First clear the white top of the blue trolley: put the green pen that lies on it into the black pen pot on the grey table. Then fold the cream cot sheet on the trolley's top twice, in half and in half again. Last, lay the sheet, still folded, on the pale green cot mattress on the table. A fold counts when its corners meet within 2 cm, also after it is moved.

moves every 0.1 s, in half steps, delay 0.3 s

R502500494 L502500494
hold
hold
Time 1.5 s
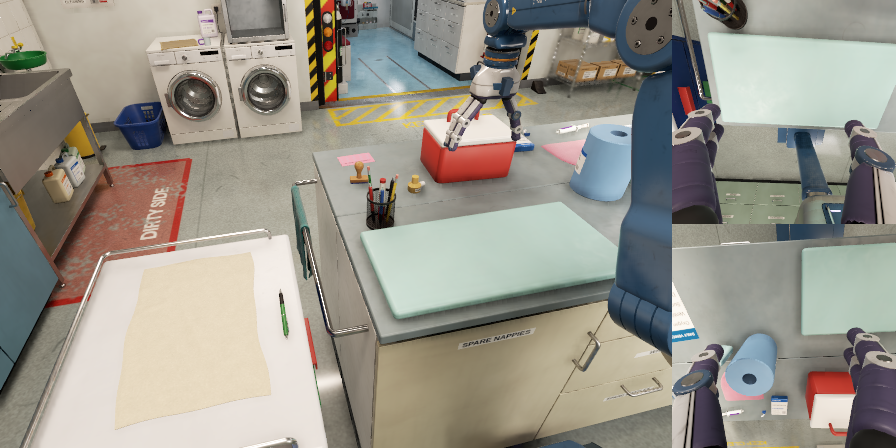C537 R685579464500600500402500479126t500425646i512574647m488574647e703520380 L575588441500600500598500521126t500575645i512426647m488426647e593520357

hold
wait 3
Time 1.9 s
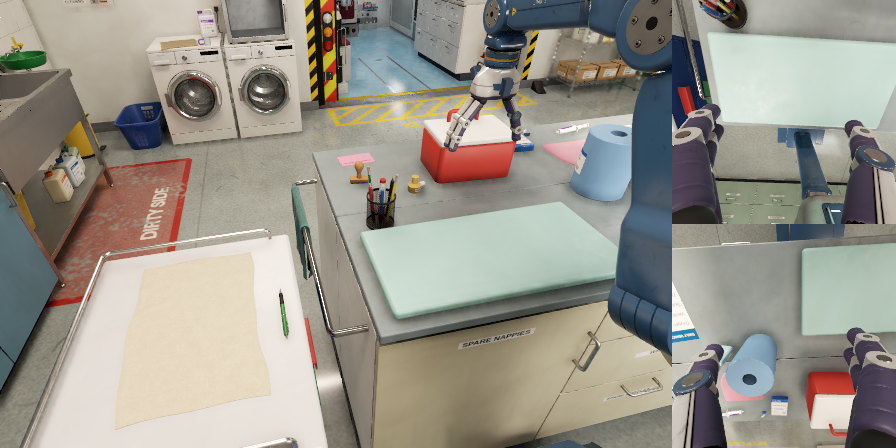C537 R685579464500600500402500479126t500425646i512574647m488574647e703520380 L575588441500600500598500521126t500575645i512426647m488426647e593520357

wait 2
L495498496t500499500i500501500m500501500
L468496502503504499500t500488500i500512500m500512500
L435496505505506497500
L400502508508508496500t500489500i500511500m500511500
L380506506510508497500t500492499i500510499m500510499
L372512499510506497500t500494500i500511500m500511500
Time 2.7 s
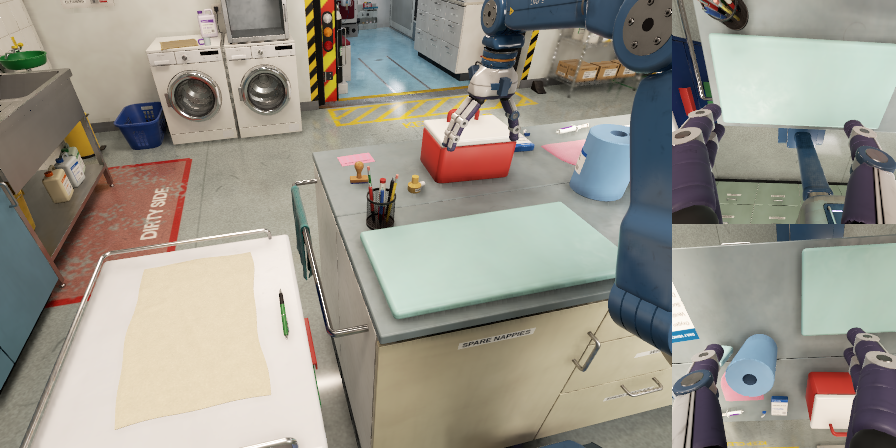C537 R685579464500600500402500479126t500425646i512574647m488574647e703520380 L571588442501600501598499519119t500569646i512433647m488433647e587521357

L370518492509504499500t500494500i500511500m500511500
L373526482506502502500t500494500i500512500m500512500
L376530475503500503500t500493500i500512496m500512496
L378536467503498503500t500492500i500512492m500512492
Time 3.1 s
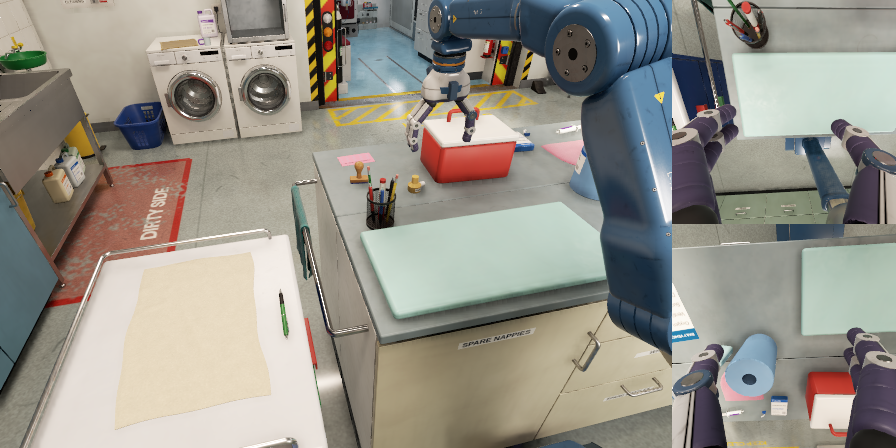C537 R685579464500600500402500479126t500425646i512574647m488574647e703520380 L545590443505600507599495513095t500558646i512446647m488446647e567527357

L382542462t500492500i500513485m500513485
L385546453t500491497i500510487m500510487
L390548446499496504500t500491493i500503493m500503493
L396550439499494504500t500491490i500502497m500502497
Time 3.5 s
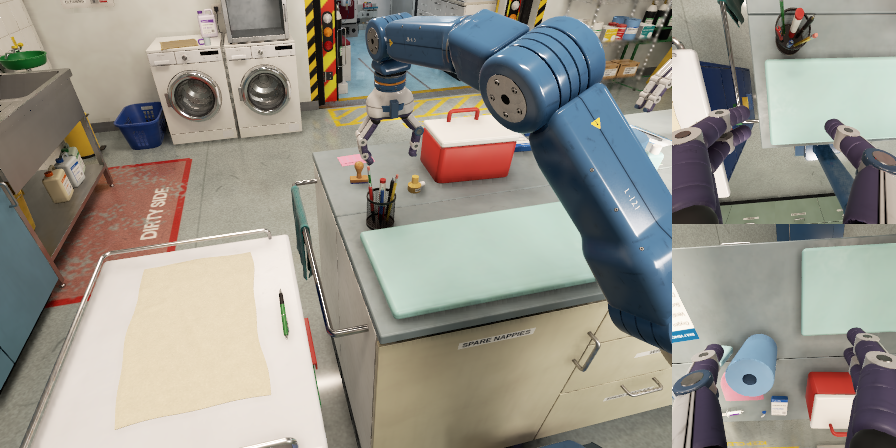C537 R685579464500600500402500479126t500425646i512574647m488574647e703520380 L519597439504599510599494513072t500550646i512461642m488461642e551536355

L402554435499494504500t500490487
L406556428497494503500t500491495i500502499m500502499
L411558421494494504500t500492502i500506498m500506498
L417558415492494504500t500502503i500500499m500500499
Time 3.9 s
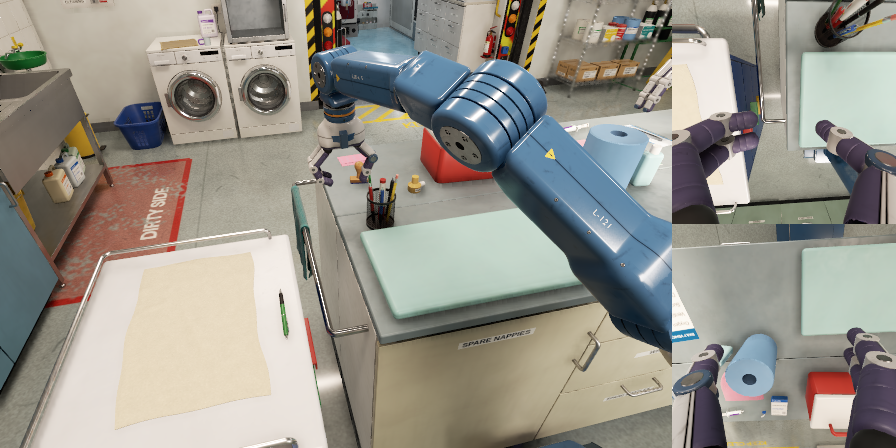C537 R685579464500600500402500479126t500425646i512574647m488574647e703520380 L498607430504599509599495515055t500540640i512468632m488468632e542544352

L423558410492494504500t500500495i500499500m500499500
L430558407492494504500t500499496i500501500m500501500
L437558405490492503500t500501497i500499501m500499501
L454548419491494501500t500500499i500501500m500501500
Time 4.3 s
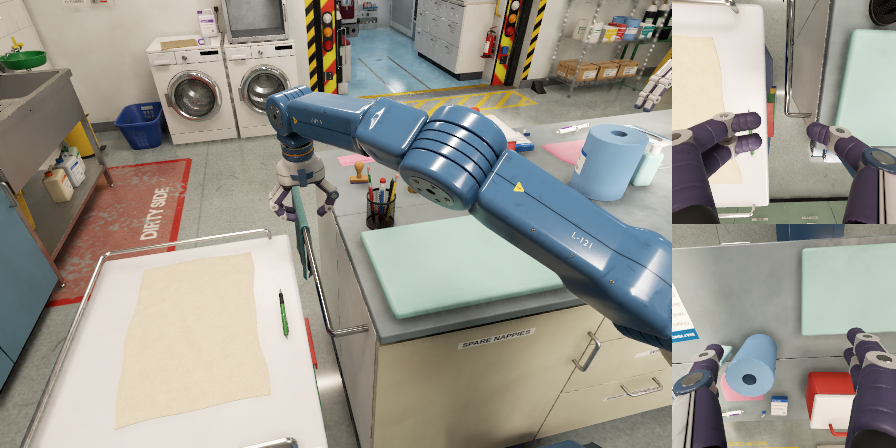C537 R685579464500600500402500479126t500425646i512574647m488574647e703520380 L478620416502600507598496518043t500532636i512472630m488472630e532555347

L471532437493496502500t500500498i500498501m500498501
L489514458
hold
Lt500500499i500499500m500499500
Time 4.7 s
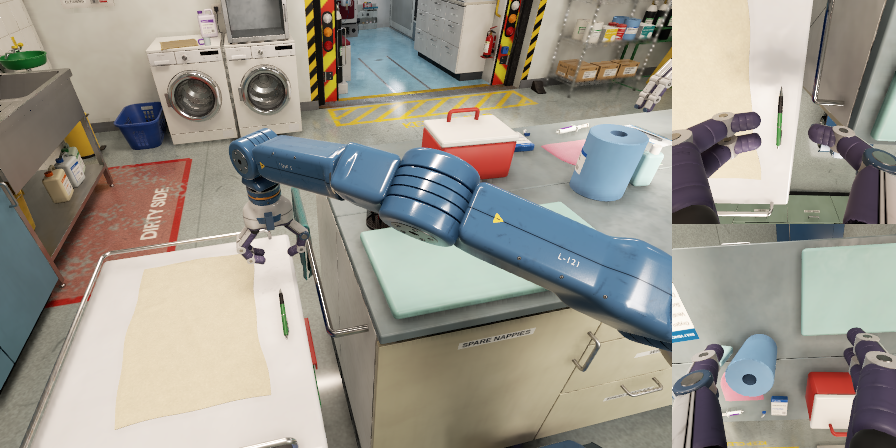C537 R685579464500600500402500479126t500425646i512574647m488574647e703520380 L464633399502600501598498522045t500533632i512471630m488471630e526564342

L510496489
hold
L508502488t500494500i500506500m500506500
L512520489499500502500i500511500m500511500
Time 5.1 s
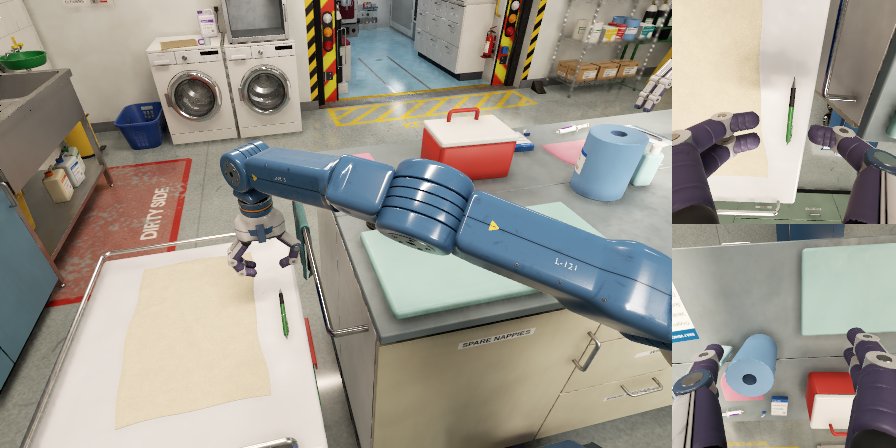C537 R685579464500600500402500479126t500425646i512574647m488574647e703520380 L462635395501600500597499523045t500532630i512469631m488469631e525566341

L518540491501500504500t500494500
L518552489501500504500t500496500i500505500m500505500
L516554491499500504500i500503500m500503500
L516558491498500506500t500498500
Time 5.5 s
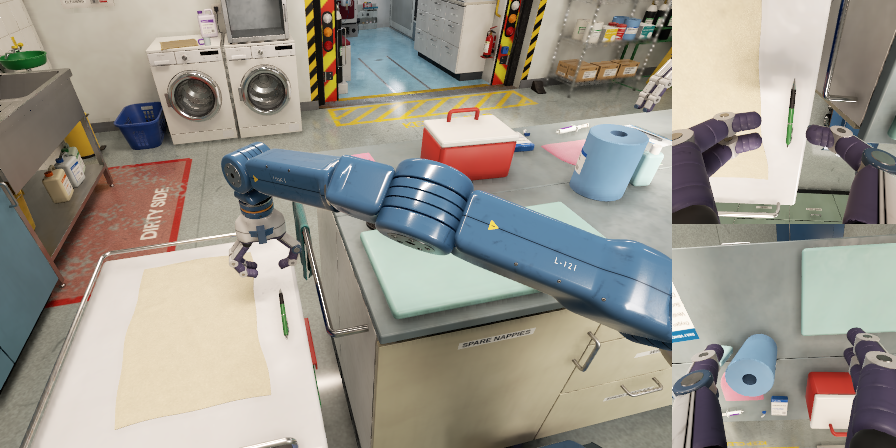C537 R685579464500600500402500479126t500425646i512574647m488574647e703520380 L462637396500600499597500522038t500528630i512473631m488473631e525567341

L517554493500500506500t500497500
L514540490t500500499i500502499m500502499
L511526487t500497498i500504498m500504498
L509518486t500499499i500501499m500501499
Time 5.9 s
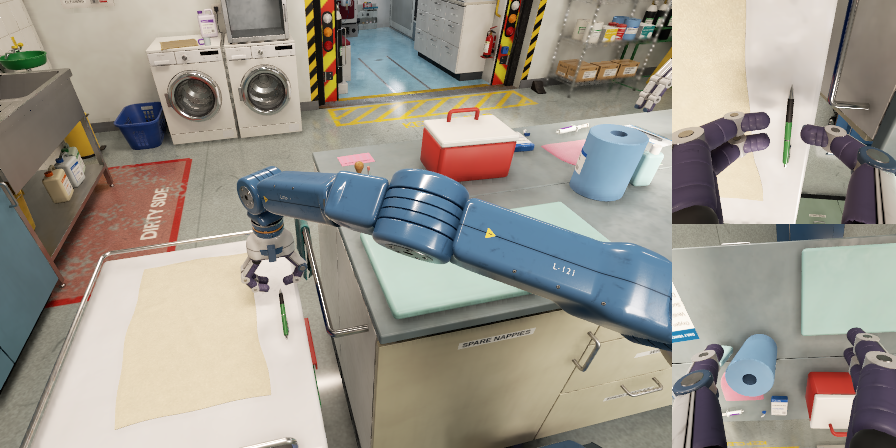C537 R685579464500600500402500479126t500425646i512574647m488574647e703520380 L464652397496600499598504521027t500524630i512480631m488480631e524570340

L506514487t500498500i500499500m500499500
L506514487t500499501i500498501m500498501
L506512487
L506506487
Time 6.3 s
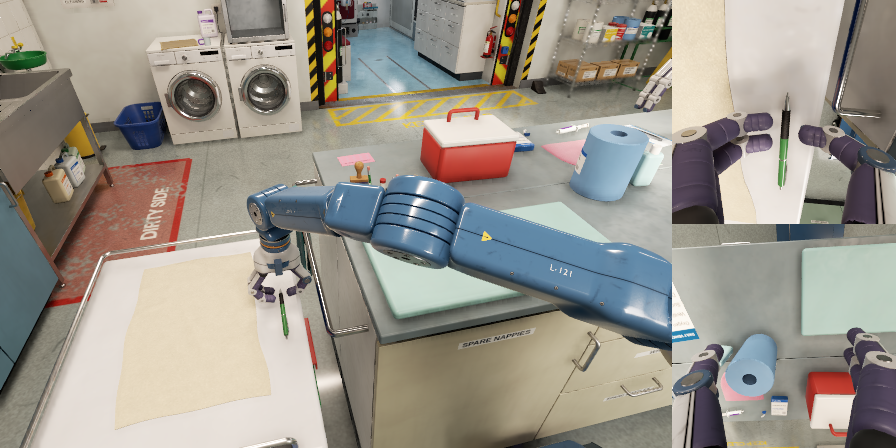C537 R685579464500600500402500479126t500425646i512574647m488574647e703520380 L465658397495600499598505521023t500522628i512482630m488482630e524571340

hold
hold
hold
L505500487t500501502
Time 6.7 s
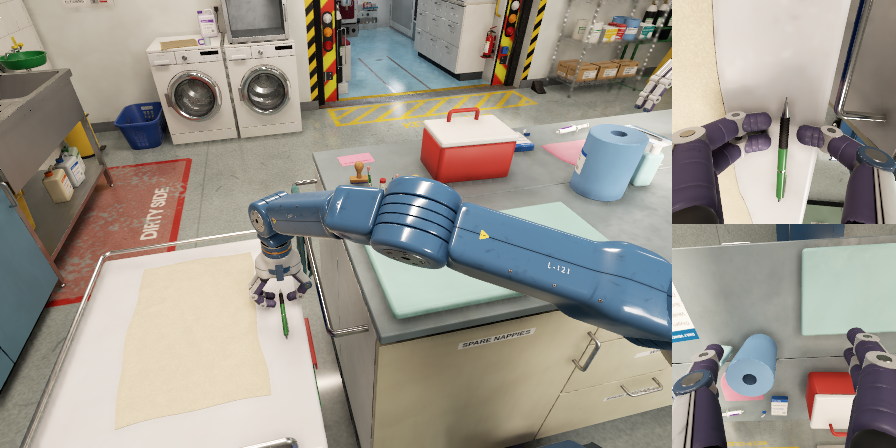C537 R685579464500600500402500479126t500425646i512574647m488574647e703520380 L465661397495600499598505521023t500520628i512480630m488480630e523572342

L505502487t500502502
hold
Lt500502503
Lt500503503
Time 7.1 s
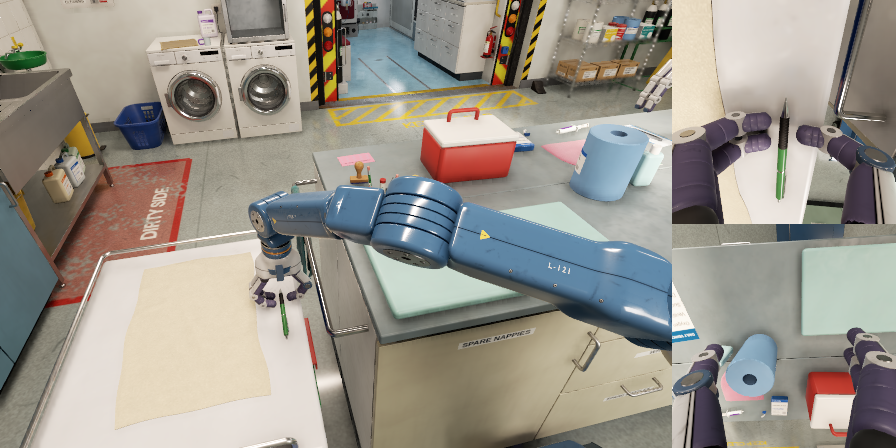C537 R685579464500600500402500479126t500425646i512574647m488574647e703520380 L465661397495600500598505521023t500520628i512480630m488480630e523572342

hold
Lt500497502i500505500m500505500
hold
Li500505500m500505500
Lt500497501i500505500m500505500
Li500505500m500505500
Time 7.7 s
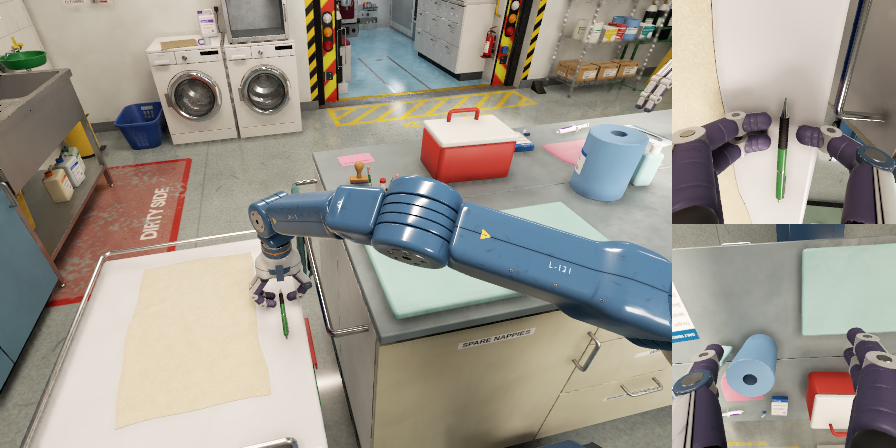C537 R685579464500600500402500479126t500425646i512574647m488574647e703520380 L465661397495600500598505521022t500520628i512481631m488481630e523573342

Lt500498501i500505500m500505500
Lt500498501i500505500m500505500
Lt500497501i500505500m500505500
Li500505500
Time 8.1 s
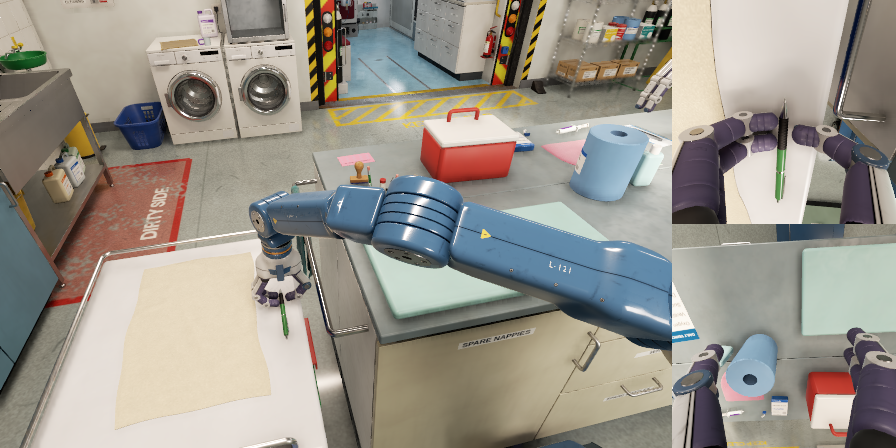C537 R685579464500600500402500479126t500425646i512574647m488574647e703520380 L465661397495600500598505521011t500516628i512487630m488487630e524572342

Lt500501501i500500499m500499500
Lt500499500i500501499m500501499
Lt500499499
Lt500498500i500502499m500503499
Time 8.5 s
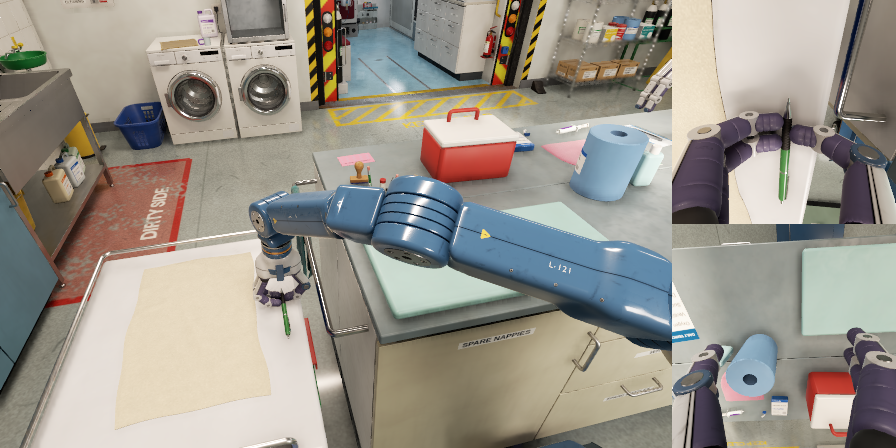C537 R685579464500600500402500479126t500425646i512574647m488574647e703520380 L465661397495600500598505521005t500514629i512492631m488491631e524572342

hold
hold
L505492485
L505484485
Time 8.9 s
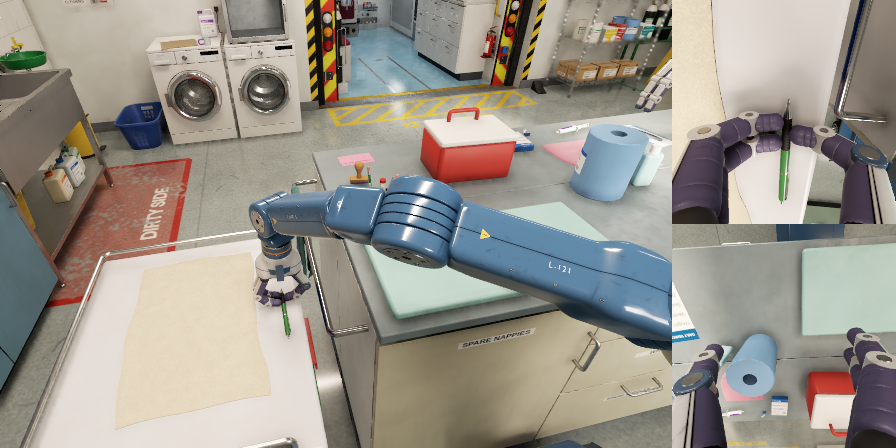C537 R685579464500600500402500479126t500425646i512574647m488574647e703520380 L465662397495600500598505521005t500514628i512492630m488491630e524572342

L505476485
L507472485t500497499i500503499
L509470486
L510470489
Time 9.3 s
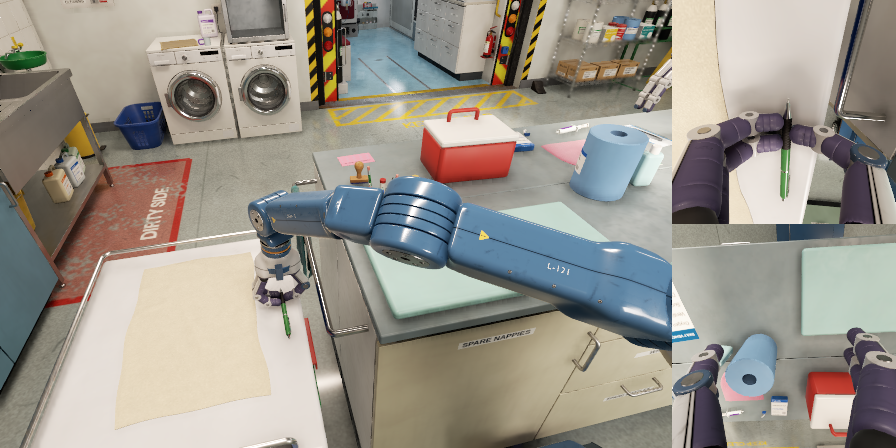C537 R685579464500600500402500479126t500425646i512574647m488574647e703520380 L465660397495600499598505521005t500514629i512492630m488492630e523572341

L510466491
L511458493
L515442499499498497500
L520428505500498494500
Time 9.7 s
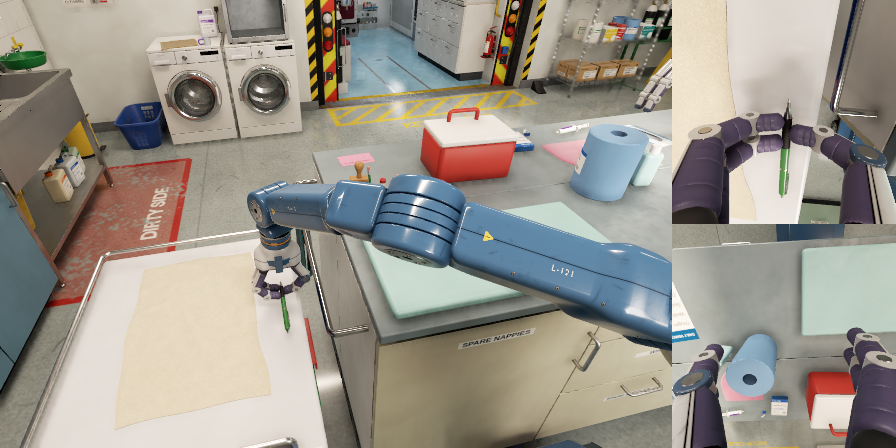C537 R685579464500600500402500479126t500425646i512574647m488574647e703520380 L465655398495600500598505521004t500513629i512492630m488492630e524570340

L523422508502500494500
L525428515504500495500
L532442536515500492500
L541458560527500490500
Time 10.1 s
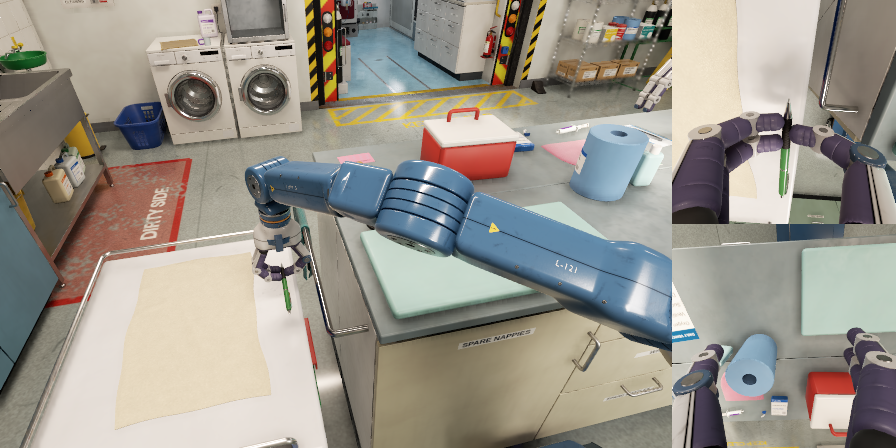C537 R685579464500600500402500479126t500425646i512574647m488574647e703520380 L467643401498600500598502522004t500513629i512492630m488492630e525566340

L546472575535498489500
L551476587540496488500
L552472589542494487500
L549466591544490488500
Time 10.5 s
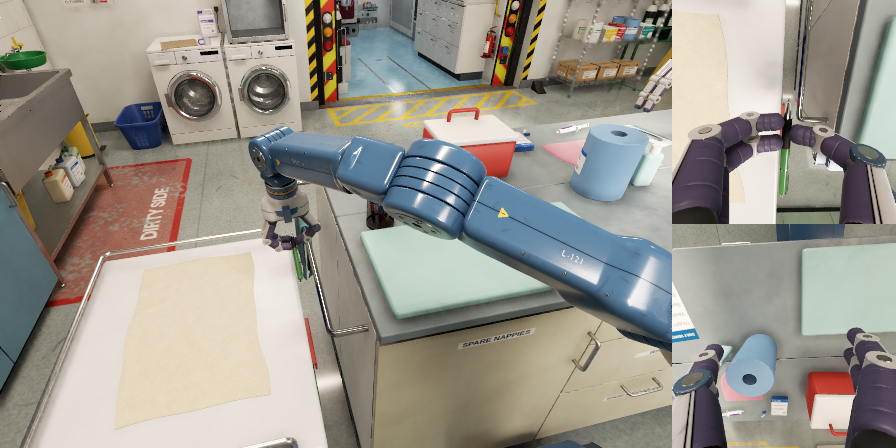C537 R685579464500600500402500479126t500425646i512574647m488574647e703520380 L475632416504598518598492520004t500513629i512492630m488492630e528560343

L548460588545488486500
L548452588546484484500
L544444587548480483500
L539438583547476480500
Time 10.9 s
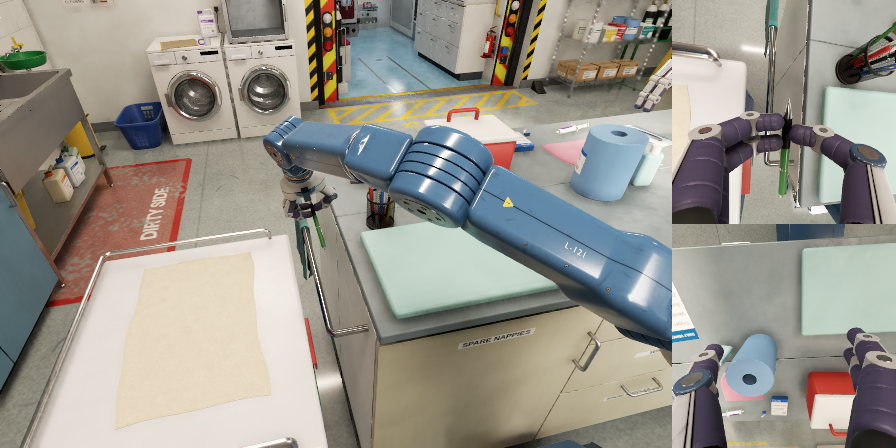C537 R685579464500600500402500479126t500425646i512574647m488574647e703520380 L485624439510588547595477521004t500513629i512492630m488492630e530558345

L532430581548468476500
L525428576547462474500t500496498i500502500m500502500
L514426570544452469500
L500434555539446467500
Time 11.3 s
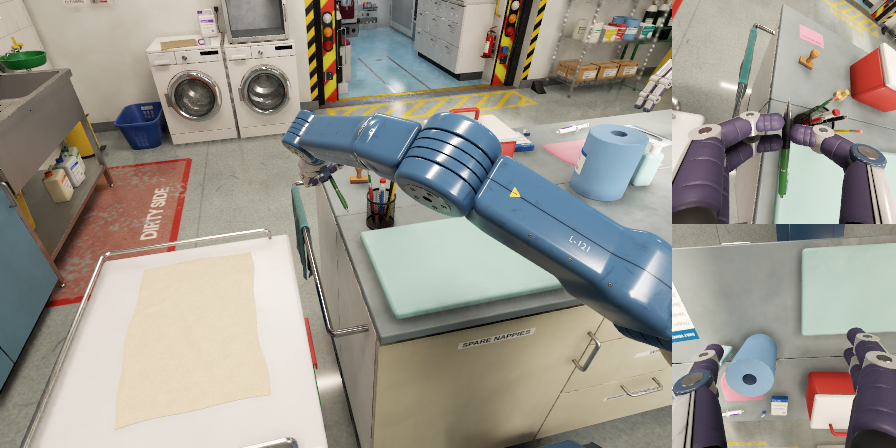C537 R685579464500600500402500479126t500425646i512574647m488574647e703520380 L492613458511569572588460524004t500513629i512492630m488492630e532555346

L489450539531442464500
L482468521522442465500
L472490501510452482500
L465506484499464504500
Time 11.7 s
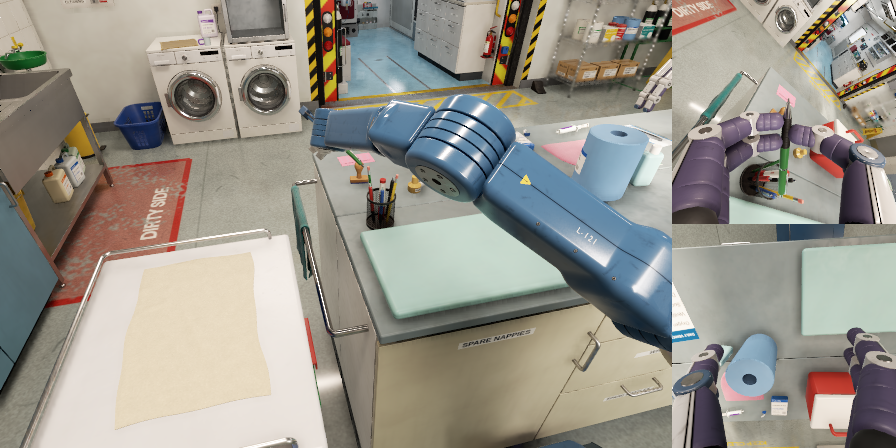C537 R685579464500600500402500479126t500425646i512574647m488574647e703520380 L493598475495543590566434535004t500513629i512492631m488491631e535551348

L463510477492470512500
L465512473492472512500
L468510470491472514500
L474510470490474518500
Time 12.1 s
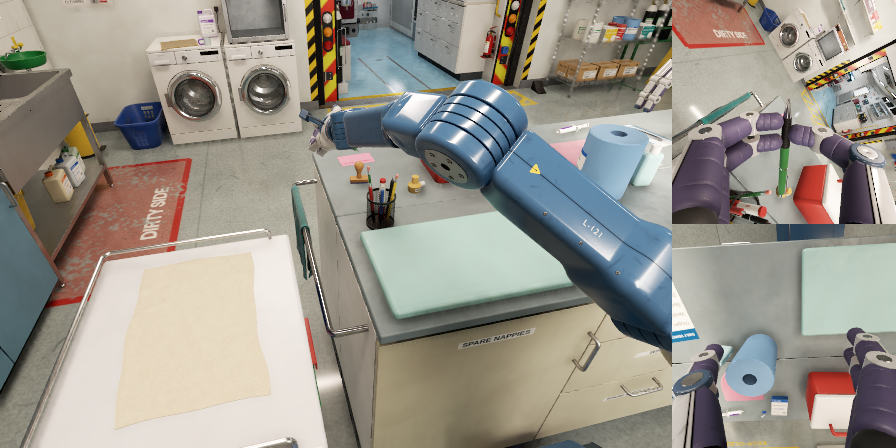C537 R685579464500600500402500479126t500425646i512574647m488574647e703520380 L487597476469539587547427549004t500513629i512492631m488491631e538548350

L505514480483484532500
L539516492478496547500i500503498m500504498
L563508500478506558500
L574496506486512561500
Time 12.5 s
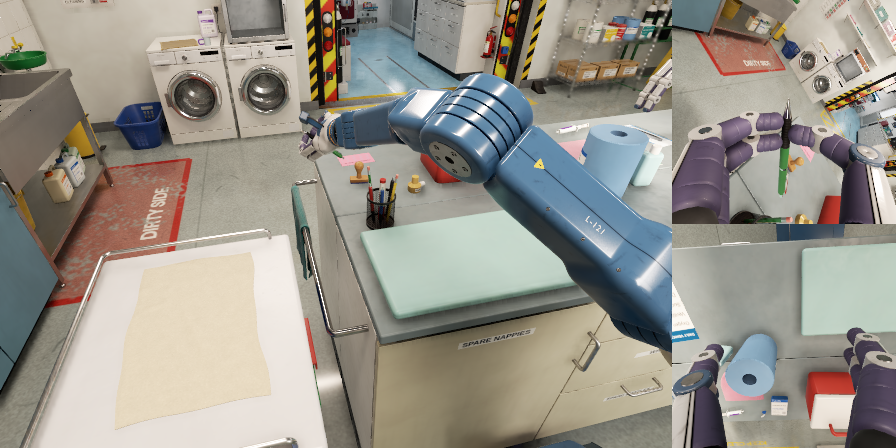C537 R685579464500600500402500479126t500425646i512574647m488574647e703520380 L481599472450540577545437563004t500513629i512492631m488491631e540546351

L583484509492516561500
L595476513499522559500
L599474513507526549500
L598476510508528539500
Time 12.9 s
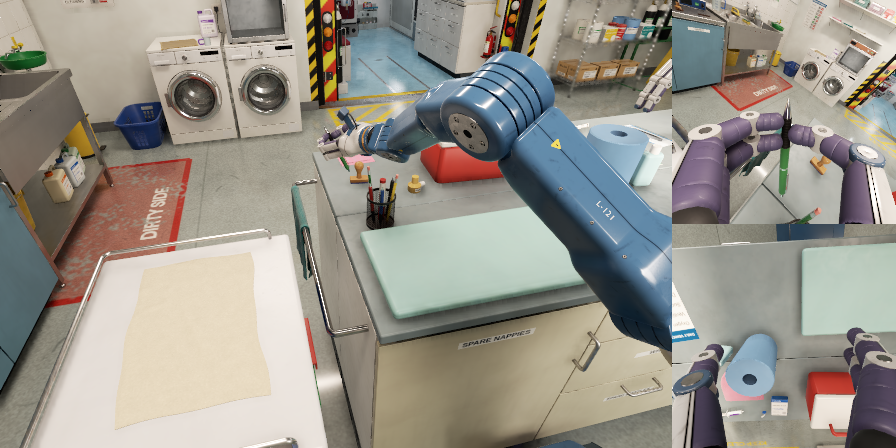C537 R685579464500600500402500479126t500425646i512574647m488574647e703520380 L497599474439523576571475565004t500513629i512492631m488492631e549541358

L578482506507524528500
L556486502506518521500
L526492498505510510500
L508496496
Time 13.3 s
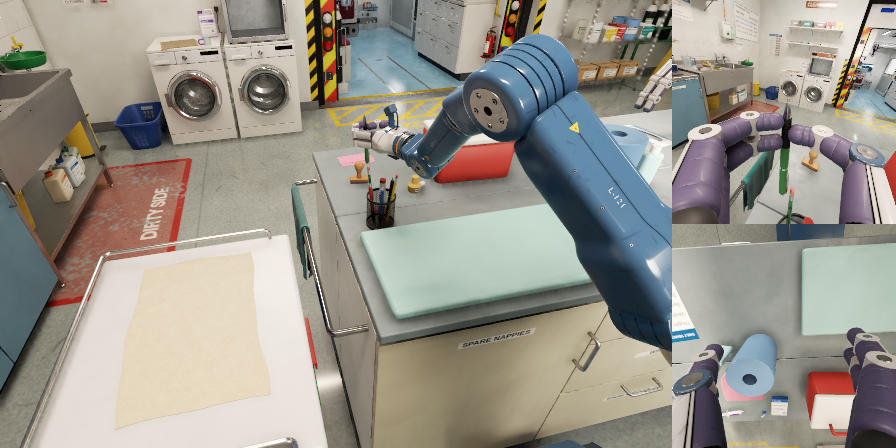C537 R685579464500600500402500479126t500425646i512574647m488574647e703520380 L516595478449505586586495551004t500513629i512492631m488492631e554538361

hold
hold
hold
hold
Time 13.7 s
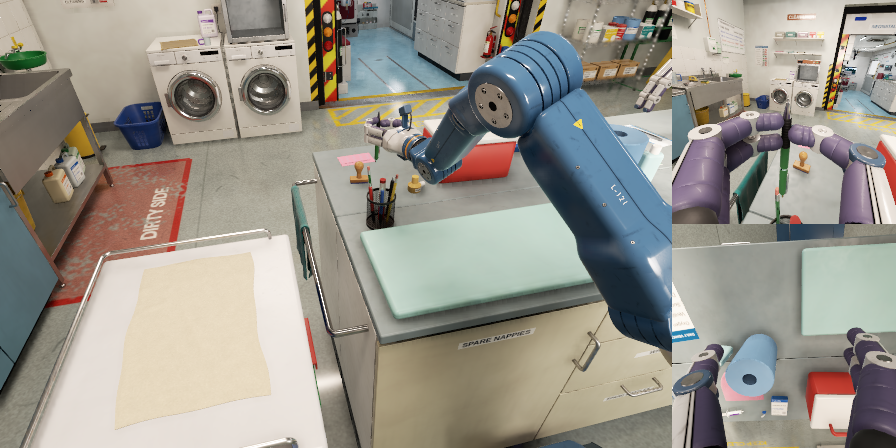C537 R685579464500600500402500479126t500425646i512574647m488574647e703520380 L522594479454499589589500546004t500513629i512492631m488492631e556537363

L496496492
L495494490
hold
L496496492
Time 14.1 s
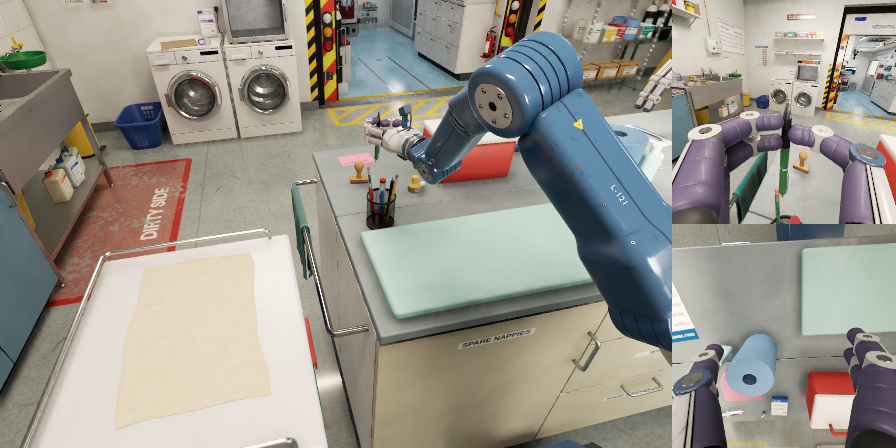C537 R685579464500600500402500479126t500425646i512574647m488574647e703520380 L522594479454499589589500546004t500513629i512492631m488492631e556538363

hold
hold
L507516492499500502500
L514534490
L515544492
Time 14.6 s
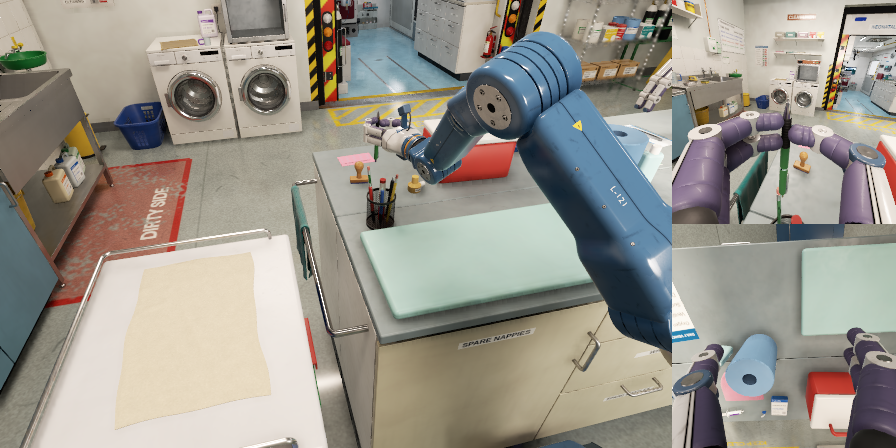C537 R685579464500600500402500479126t500425646i512574647m488574647e703520380 L521593478454499589589500546004t500513629i512492631m488492631e555537362

L513546494498500499500
L506548494
L503550492
L500550494
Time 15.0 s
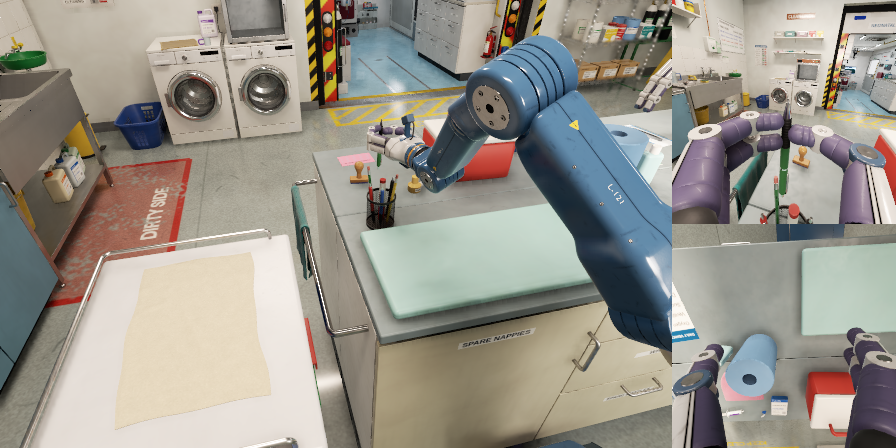C537 R685579464500600500402500479126t500425646i512574647m488574647e703520380 L524601478454499589589500546004t500513629i512492631m488492631e557540367

L497550495
L497552495
L499550496
L499544496
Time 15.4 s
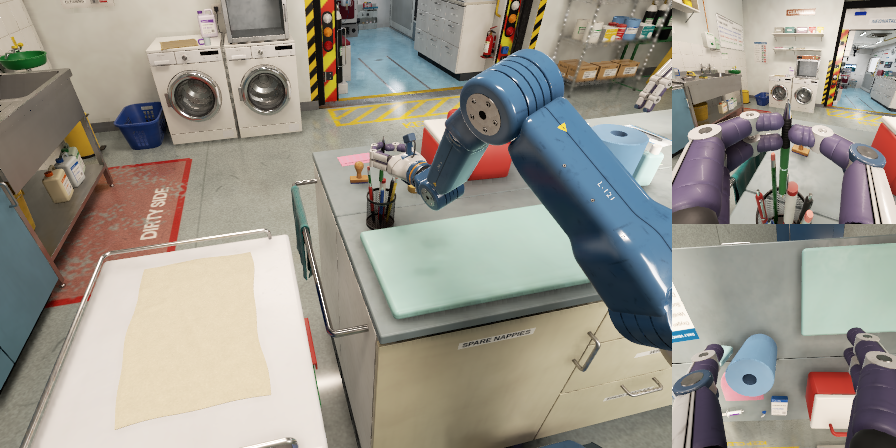C537 R685579464500600500402500479126t500425646i512574647m488574647e703520380 L525611477455500589589500545004t500513629i512492631m488492631e557544372

L499536496
L498530493
L498526493
L497514495
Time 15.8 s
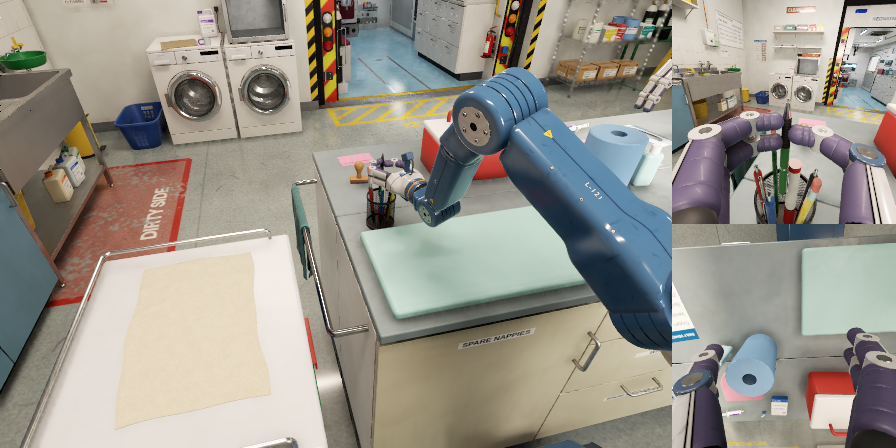C537 R685579464500600500402500479126t500425646i512574647m488574647e703520380 L525622477455500589589500545004t500513629i512492631m488492631e557551378

L499502496
hold
hold
hold
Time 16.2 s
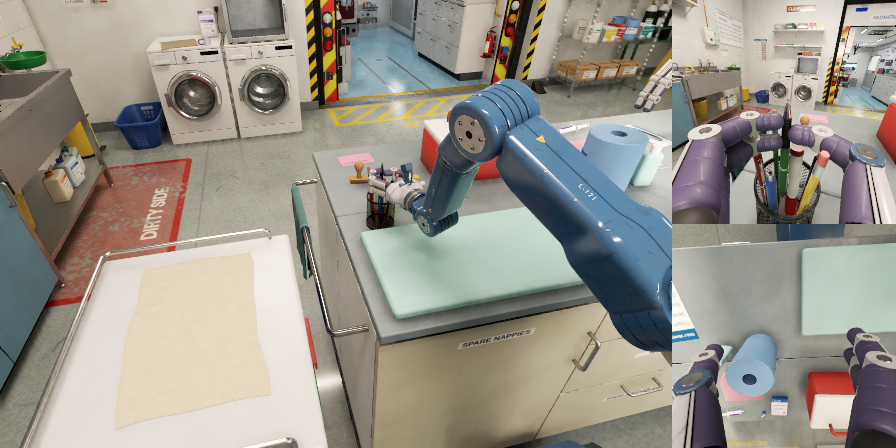C537 R685579464500600500402500479126t500425646i512574647m488574647e703520380 L525627477455500589589500545004t500513629i512492631m488492631e557555381

hold
Lt500499500i500502500m500502499
Lt500501500i500501500m500501500
Lt500502500i500498500m500498500
Lt500504500i500495500m500495500
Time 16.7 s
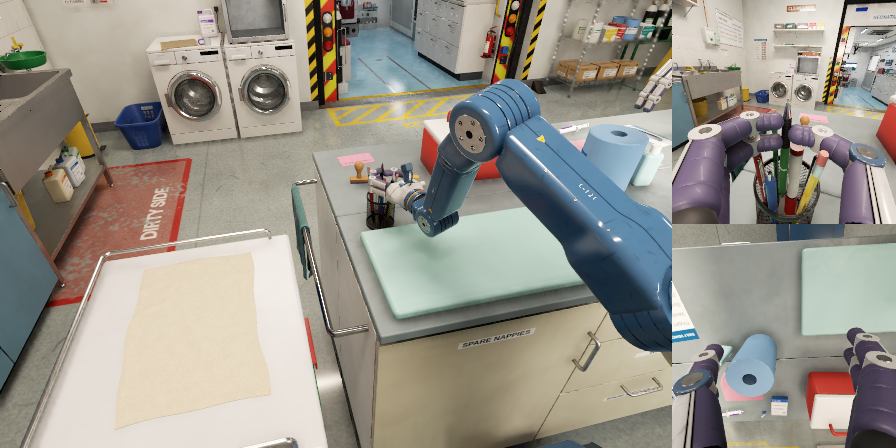C537 R685579464500600500402500479126t500425646i512574647m488574647e703520380 L525627477455500589589500545004t500513629i512492631m488492631e557555381

Lt500509500i500488499m500488499
Lt500507500i500490499m500490499
Lt500503500i500494499
Li500498500m500498500
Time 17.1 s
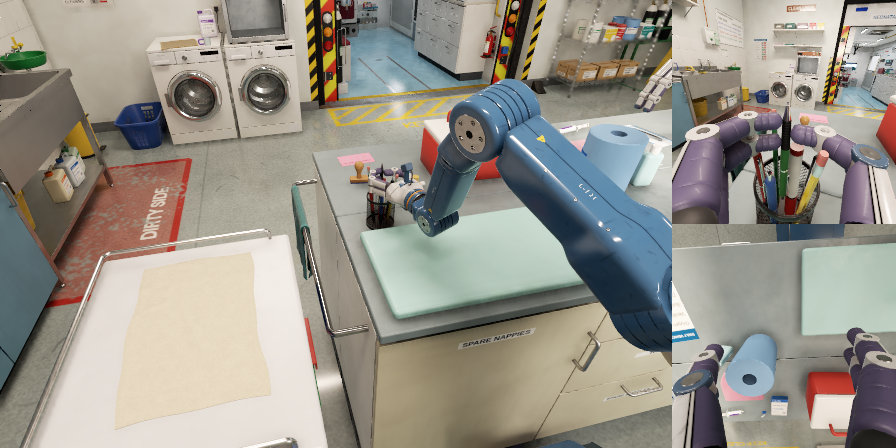C537 R685579464500600500402500479126t500425646i512574647m488574647e703520380 L525627477455500589589500545009t500516629i512489631m488489631e557555381

hold
hold
hold
hold
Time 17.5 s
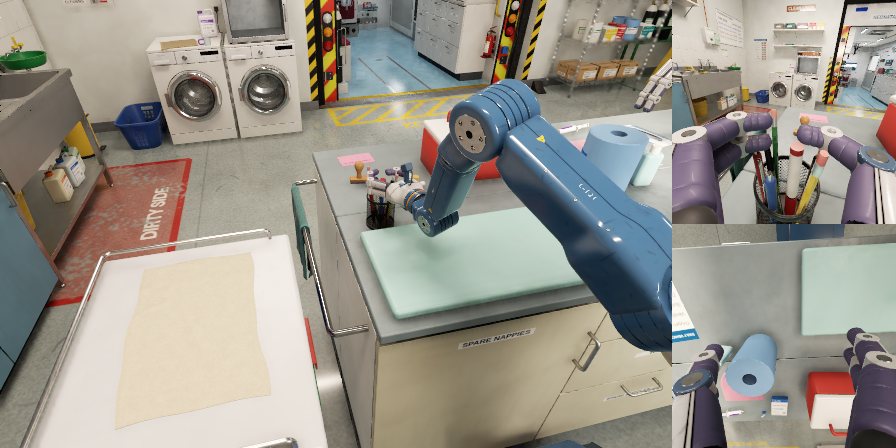C537 R685579464500600500402500479126t500425646i512574647m488574647e703520380 L525627477455500589589500545022t500520629i512481631m488481630e557555381

hold
hold
L499498496
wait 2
L499482496
L499464496
L497454495
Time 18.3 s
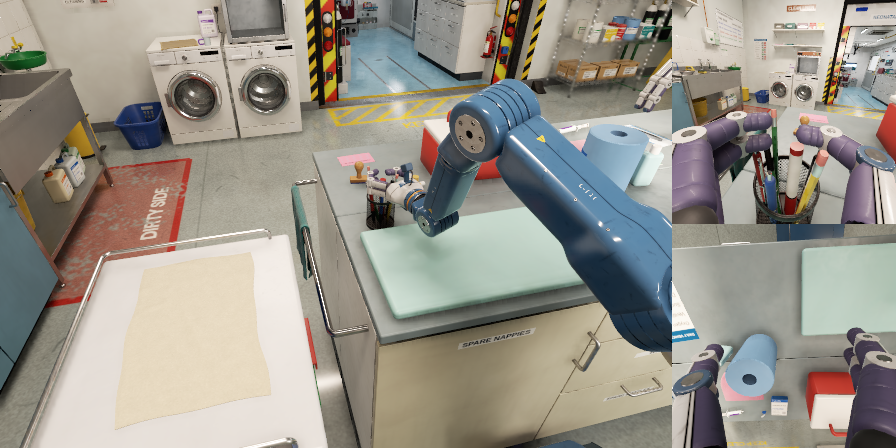C537 R685579464500600500402500479126t500425646i512574647m488574647e703520380 L525627477455500589589500545022t500520629i512481631m488481630e557555381

L497450495
L499444496
L499438496
L497440495
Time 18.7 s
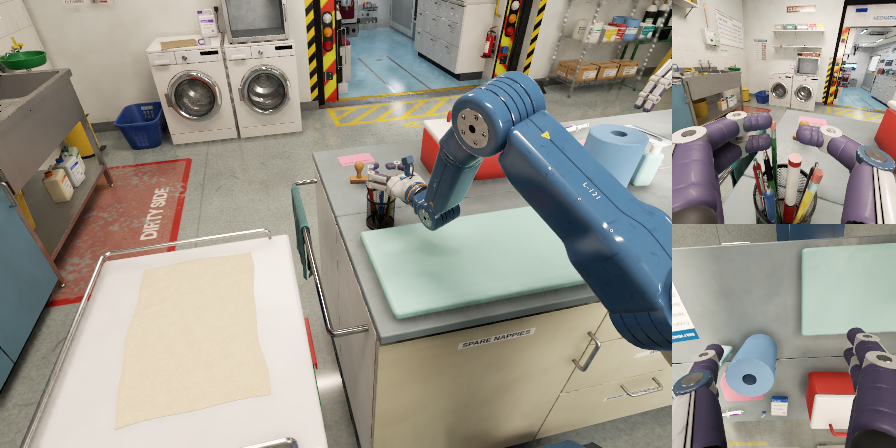C537 R685579464500600500402500479126t500425646i512574647m488574647e703520380 L525622477455500589589500545022t500520629i512481631m488481630e557551378

L497450495
L497470495
hold
hold
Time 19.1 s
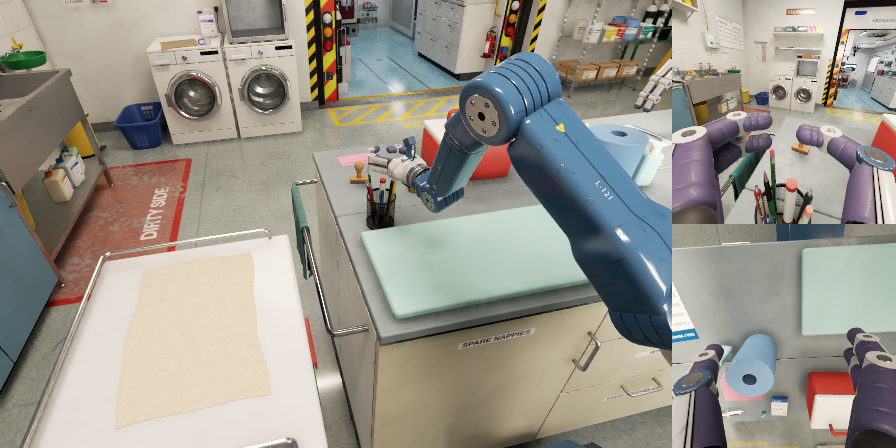C537 R685579464500600500402500479126t500425646i512574647m488574647e703520380 L525609477455500589589500545022t500520629i512481631m488481630e557543370

hold
L499496496
R500488494e490514549 L500486494e516512535
R500472494e490498549 L498470493e514494534
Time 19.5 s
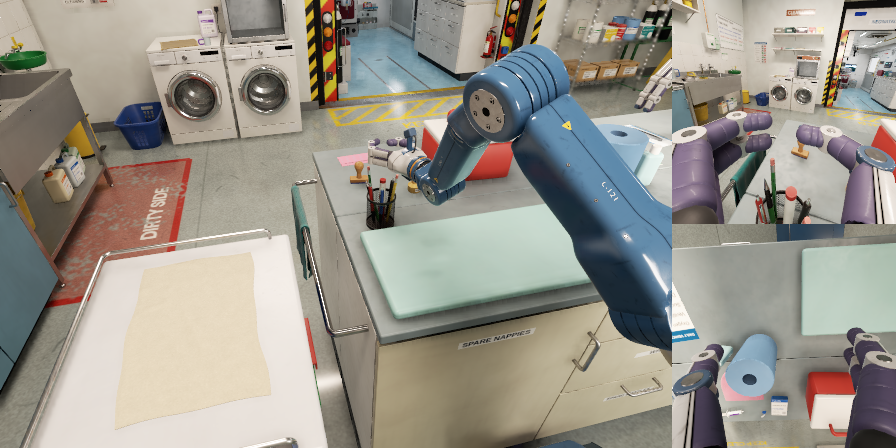C537 R685579464500600500402500479126t500425646i512574647m488574647e703520380 L525606477455500589589500545022t500520629i512481631m488481630e557542370

R502456494e490486549 L498454493e514480534
R502448494e491484552 L497448495e514476532
R501446496e491484552 L497446495e515474530
R501454496e489484551 L497454495e516480535
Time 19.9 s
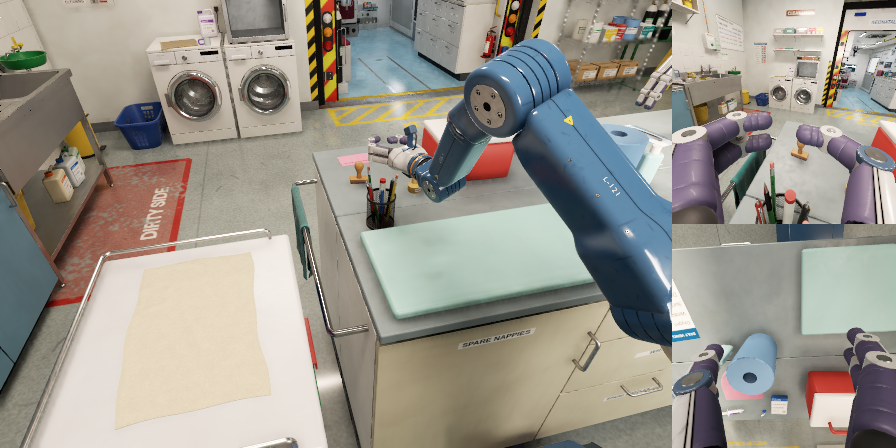C537 R685576464500600500402500479126t500425646i512574647m488574647e703517380 L525603478455500589589500545022t500520629i512481631m488481630e557539369

R500468494e489484551 L497466495e515486543
R500484494e490496549 Le514502545
hold
hold
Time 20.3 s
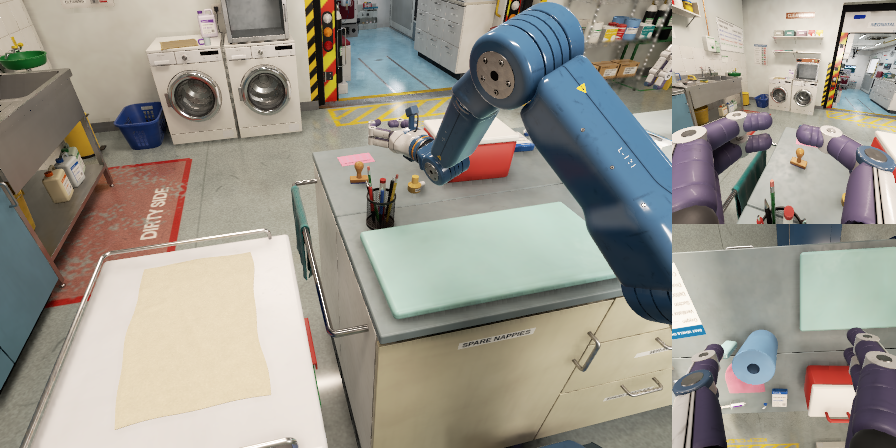C537 R685565464500600500402500479126t500425646i512574647m488574647e703506379 L525592477455500589589500545022t500520629i512481631m488481630e557528369

R501498496
hold
Lt500500501
Lt500506507i500494506m500494506
